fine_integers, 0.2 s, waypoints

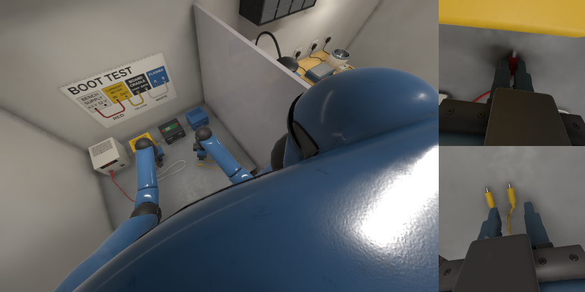R 428 -141 64, 8 13 -99, 84 -54 0, 35. L 569 78 14, 12 0 -99, -9 -100 -1, 11. Base. Camera 83 -36 839, 38 -26 -89, -56 -83 0
42752,-14072,6354,-26892,-14632,-2052,3529,56939,7802,1369,-31321,1403,-1911,1055,0,0,0

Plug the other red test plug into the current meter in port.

42745,-14085,6376,-26892,-14632,-2051,3569,57485,8767,3437,-31321,1129,-1907,0,6,-1,-2
